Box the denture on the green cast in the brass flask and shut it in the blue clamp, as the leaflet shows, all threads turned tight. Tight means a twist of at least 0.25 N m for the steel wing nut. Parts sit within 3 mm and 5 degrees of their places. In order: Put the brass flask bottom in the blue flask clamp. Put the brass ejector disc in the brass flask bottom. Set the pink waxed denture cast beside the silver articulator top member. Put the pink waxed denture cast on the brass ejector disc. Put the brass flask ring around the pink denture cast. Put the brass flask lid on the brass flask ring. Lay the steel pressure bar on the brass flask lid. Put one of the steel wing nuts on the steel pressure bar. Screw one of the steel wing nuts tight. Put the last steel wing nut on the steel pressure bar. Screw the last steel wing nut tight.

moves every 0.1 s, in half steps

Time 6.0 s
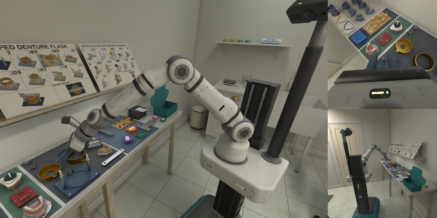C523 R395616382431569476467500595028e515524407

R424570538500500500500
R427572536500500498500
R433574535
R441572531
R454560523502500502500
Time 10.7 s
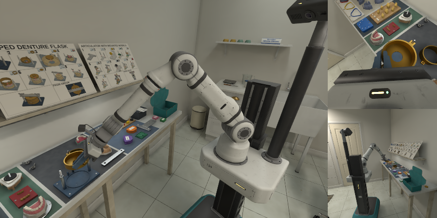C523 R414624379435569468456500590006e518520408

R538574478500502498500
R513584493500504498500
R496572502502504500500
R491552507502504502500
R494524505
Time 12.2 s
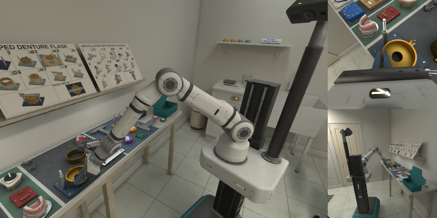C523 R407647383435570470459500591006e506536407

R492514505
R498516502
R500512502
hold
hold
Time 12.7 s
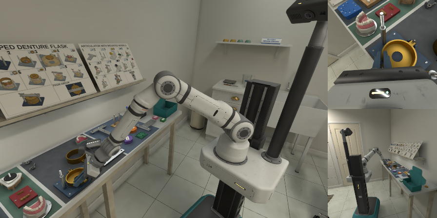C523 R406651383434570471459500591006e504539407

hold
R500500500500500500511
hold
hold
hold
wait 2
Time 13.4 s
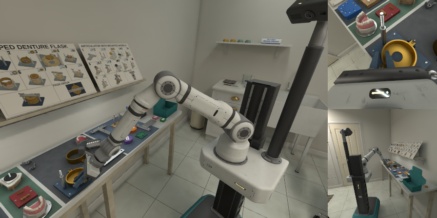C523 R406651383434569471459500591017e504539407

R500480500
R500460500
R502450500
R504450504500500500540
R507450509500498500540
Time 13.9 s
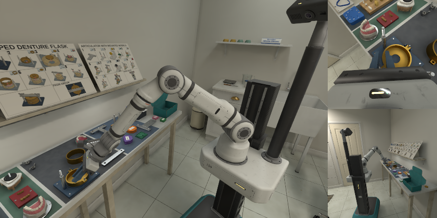C523 R407641383434569471459500591017e508533408

R514450517500498500540
R523444526498498502534
R534436533
R545430541500498502500
R552426549500496502500
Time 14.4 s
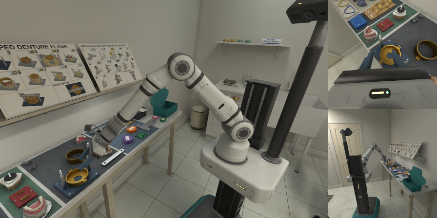C523 R414625391434568469457499590058e518520413

R556428554498496502500
R559434560
R559438564498498500500
R557442566498496502500
R554446573
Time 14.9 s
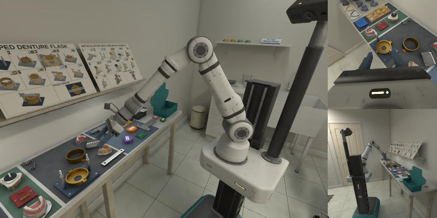C523 R430607407433566466455500589058e536505422

R551450579498498502500
R549454583496500502500
R547456583
R545458580
R542462574500502500500
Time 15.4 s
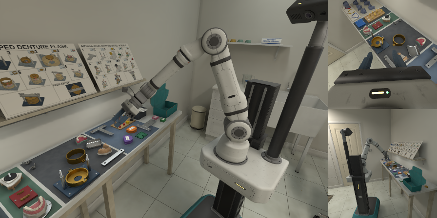C523 R444595429432564465454500589058e551497430

R533470561
R525478544500502500500
R513488523
hold
hold
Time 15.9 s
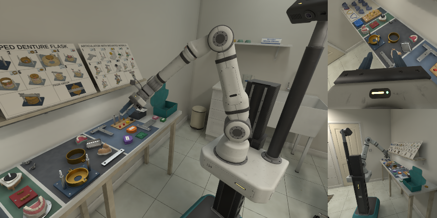C523 R449590439431564466456500590058e557495431

hold
hold
B499500505
B498500513
B497500525
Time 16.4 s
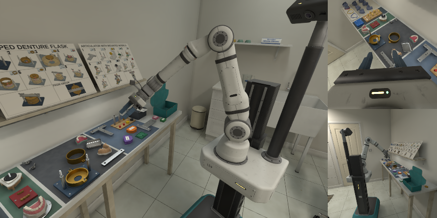C523 R450590437432564465455500589058e558495431

B496500538
R500500498 B494500550
B493500561
R500500498 B492500571
B491500583
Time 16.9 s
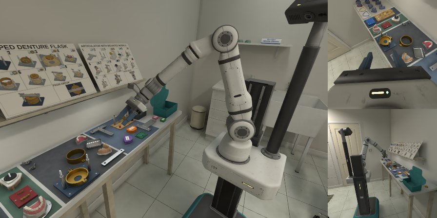C523 R452590418438564456443500582058e560495428

B490499594
R502498500 B489499604
R502498500 B489500611
R502500496 B489500615
B488499620
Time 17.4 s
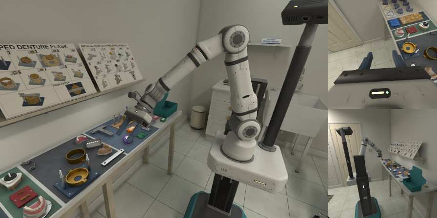C523 R464590383451564441423500564058e565495422

B487499622
B489501622
R505498493500498502500 B489500620
B487497617
B490501609
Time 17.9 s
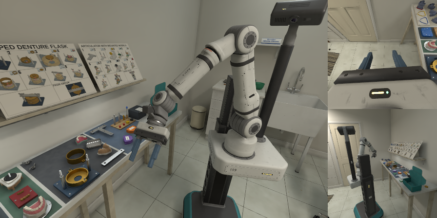C523 R487590350472564428407500536058e572495417

R504500496 B492503601
B491498591
B492499583
R498500502 B493502572
B493500564
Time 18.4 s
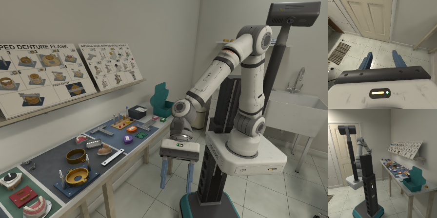C523 R513589327489564424401499514058e580495413

R493500507500502500500 B494500555
B498503541
R508500495 B499501527
B498501516
R490500505 B495501507
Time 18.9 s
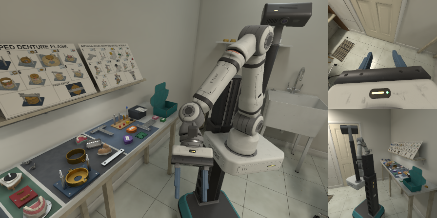C523 R520590323494564424400500508058e582495412

B491501501
B487501496
B482502490
B477502484
B473501482
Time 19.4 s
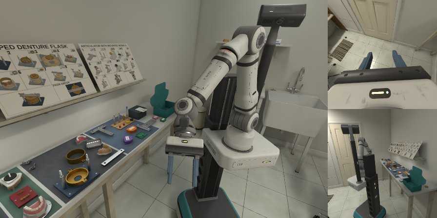C523 R515589335491564424401500511058e580495421

B469501479
R498500500 B465501474
B461501471
B458501468
B455501464
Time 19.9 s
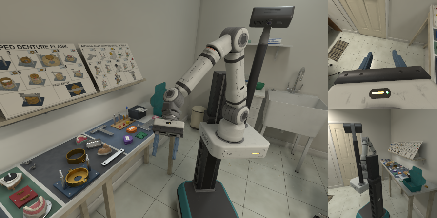C523 R502590365484564425402500520058e575495443

R500500502 B453501463
R500500502 B450501460
B448501457
B446501455
B444501453
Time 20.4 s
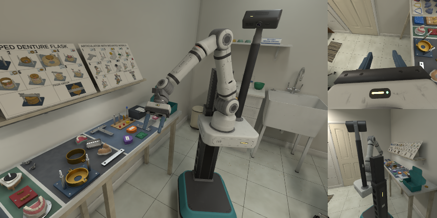C523 R488590407475564427405500532058e570495475

B443502451
B443502449
B443503448
B443504447
B443504448
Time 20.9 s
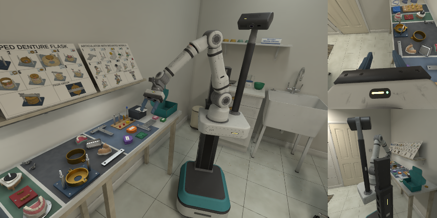C523 R478590457465564432411500546058e569495511

B444504449
B445505451
B447506453
B449505457
B452505462
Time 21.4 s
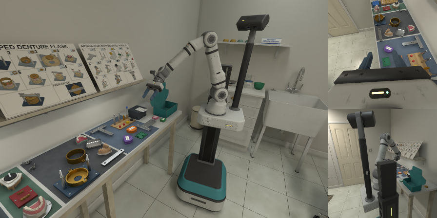C523 R474590507454564439420500560058e573495546

B453506468
B456506473
B461505476
B465505481
B468506486
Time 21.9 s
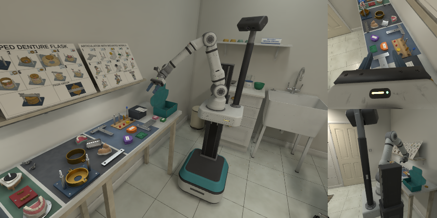C523 R477590544447564444427500568058e580495573

R504498498 B472506487
B476506490
B481506494
B485506496
B490506497
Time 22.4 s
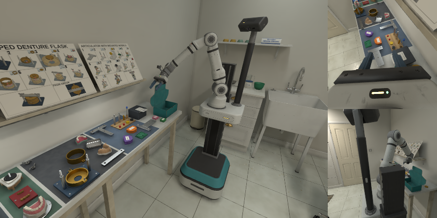C523 R480589560445564447430500572058e585495586

B494506499
hold
hold
hold
R521502510500498500500 B500500500
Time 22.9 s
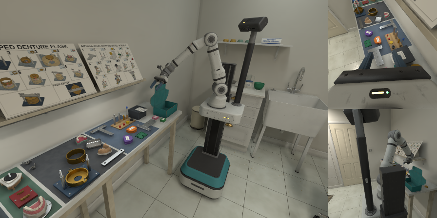C523 R481590561445564447430500572058e586495587

R545504525
R563508543498496500500
R572516555500494500500
R573524564
R572530571502496498500
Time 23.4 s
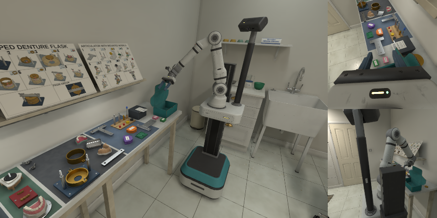C523 R499594575447564445428499569058e595493591

R569534577
R565536579502498498500
R563538580502498496500
R561540580
R555544583
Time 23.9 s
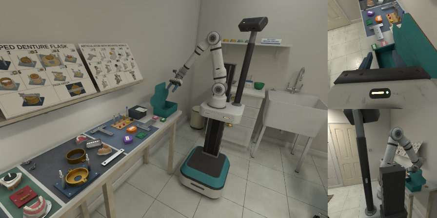C523 R516604596449565444427501568058e596493598

R553544583502500498500
R551546585502502496500
R547550585
R540554588502504498500
R532556589502504498500
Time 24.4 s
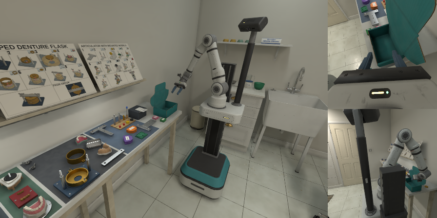C523 R529617619448566446428501570058e592498614

R522558590504504498500
R512562589504504498500
R498564589
R481562587504502498500
R460558581
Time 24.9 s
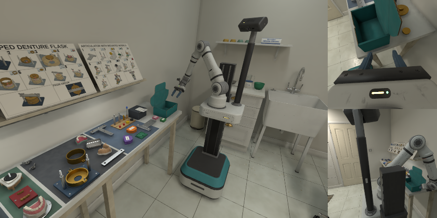C523 R529633643448568448430501571058e585510636

R445554570504500500500
R428548558504498500500
R412540546502496500500
R402532527502496502500
R398524507502496502500
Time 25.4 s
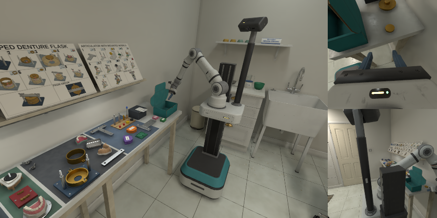C523 R507644656450569448428500569058e571527646

R396516485
R398510469
R410506451
R427502440500502500500
R451498439500504500500
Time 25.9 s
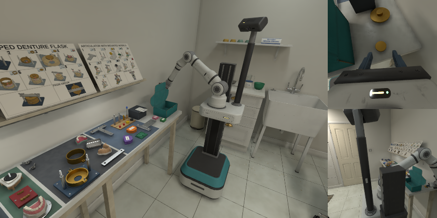C523 R483647645450569448427500569058e557534639

R473496451500506500500
R489496473
hold
hold
hold
R491512491
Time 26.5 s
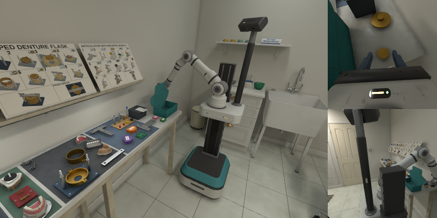C523 R481646640449569449429500571058e555532635

R480524482
R480530482502500500500
R487528487
R493522493
R496520496
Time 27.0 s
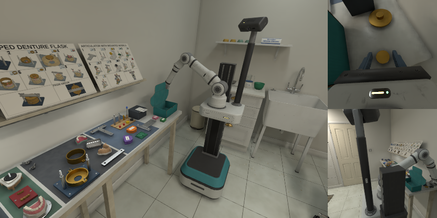C523 R477653636449570450429499571058e551537634

R498512498
hold
hold
R500500500500500500460
R500500500500500500460
R500500500500500500460
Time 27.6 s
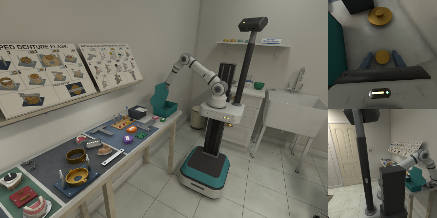C523 R477655636449570450429499571054e550538635

R500498500500500500460
R500500500500500500460
R500500500500500500490
R500500500500500500490
R500500500500500500490
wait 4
R500480500
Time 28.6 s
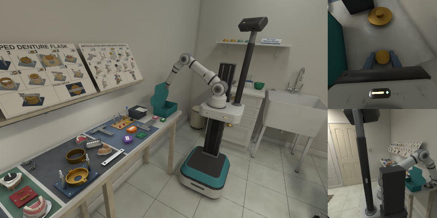C523 R477655636449570449429500571043e550538635

R498462498
R494450497
R490446497500502500500
R483434496498504500500
R483420494498506500500
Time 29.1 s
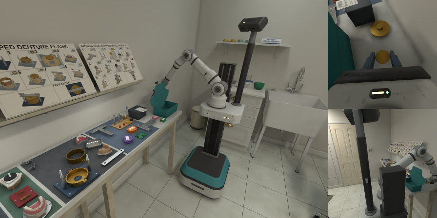C523 R474639635448569450431500572043e554530630

R483408490500506498500
R484400484500506498500
R488396479500508500500
R491396475500510500500
R497398468500510500500
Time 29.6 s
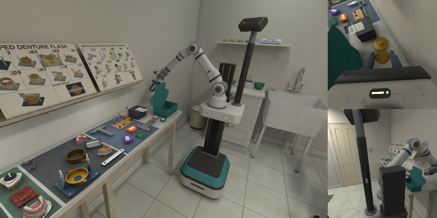C523 R471612630445570455437500578043e564515620

R500404460500510500500
R507408453500512500500
R514414444500514500500
R523424435500518502500
R528436425500518500500
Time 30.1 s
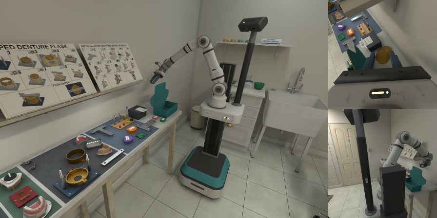C523 R475589615438570463448500586043e579500605

R536448420500518500500
R541458417500516500500
R543466417500514500500
R540472423500512500500
R530478438498508500500
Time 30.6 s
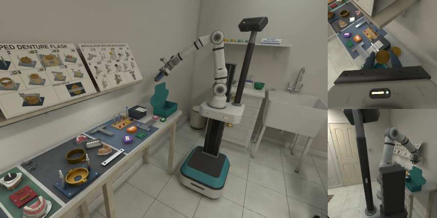C523 R485579593434569472461500592043e599491591

R521484453498504500500
R509492475
hold
hold
R500500502
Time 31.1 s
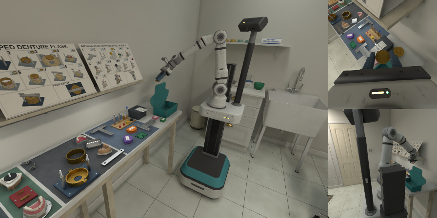C523 R487578588433569472462500592043e604490588

hold
B503500500
B508500500
B514500500
B519500500
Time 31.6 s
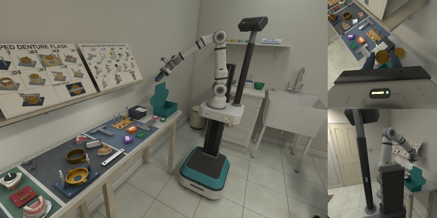C523 R485578585433569472462500592043e602490585

B524500500
R500498500500502502500 B530500500
B535500500
R500500496 B539500500
B543500500
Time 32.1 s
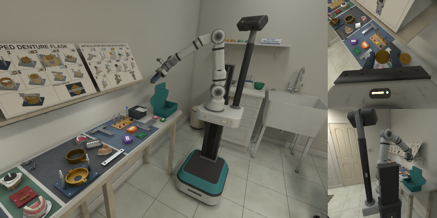C523 R476578569432569473463500593043e594490571

B547500500
B550500500
B553500500
B555500500
B556500500
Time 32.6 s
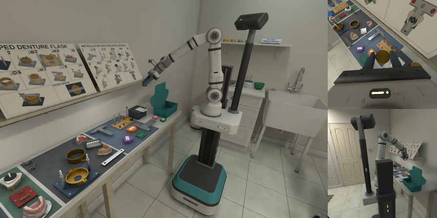C523 R462578544433569473463500593043e581490547

B556500500
B556500500
B556500500
B555500500
B554500500
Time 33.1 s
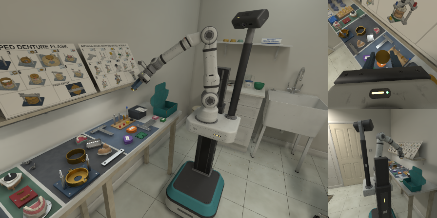C523 R447578517433569473463500593043e566490520

B551500500
B548500500
B545500500
B541500500
B537500500
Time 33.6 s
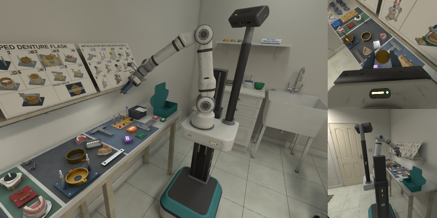C523 R435578496433569473463500593043e553490498

B532500500
B527500500
B522500500
B516500500
B510500500
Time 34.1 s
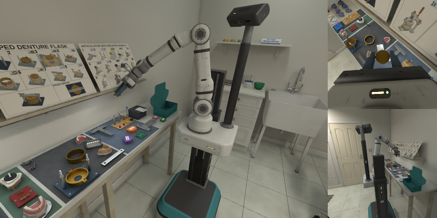C523 R429578485433569473463500593043e547490486

hold
hold
hold
R494506481
R485514457500502500500
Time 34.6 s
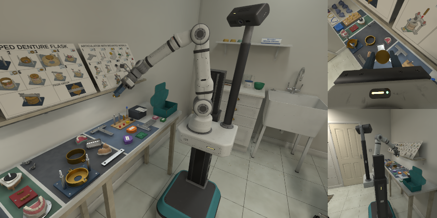C523 R428579482433569473463500593043e546490485

R477524434500506500500
R473528420500506500500
R470530411500506500500
R470532409500506500500
R472534406500508500500
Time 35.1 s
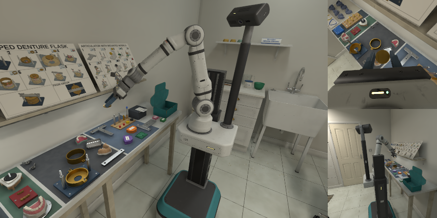C523 R420587460431569477469500595043e536492480

R474534406500508500500
R476534406500508500500
R476534406500508500500
R478538406500508500500
R480538408498508500500
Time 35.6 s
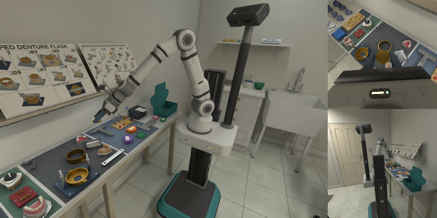C523 R413598434430569483476500597043e523498469

R482540407498508500500
R484542409500510500500
R486546409500510500500
R486548411500508502500
R487550413500510502500
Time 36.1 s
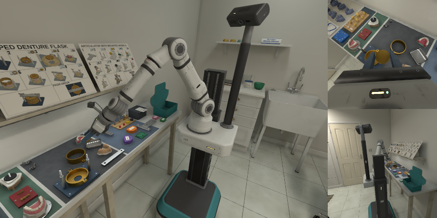C523 R409611410429569490485500599043e512508453

R489554415500512500500
R491562420500512500500
R490570431498514500500
R489578453498520500500
R489582475500522500500
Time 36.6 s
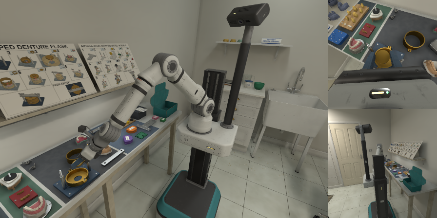C523 R406630392428570501501500600043e502524435

R491570495500518502500
R493550509500514500500
R497524510500508500500
R500508504500504500500
hold
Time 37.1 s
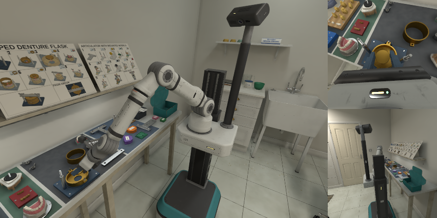C523 R404639393428569507510500599043e498533429

hold
R490516505
R481534508
R483538508
R490528503
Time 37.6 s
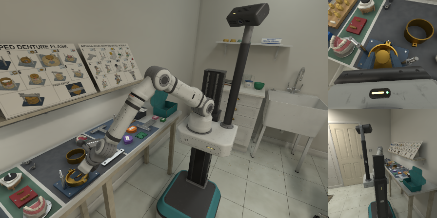C523 R401646394429570507510500599043e495538429

R498522502
R500520500
R500520500
R500518500
R500510500
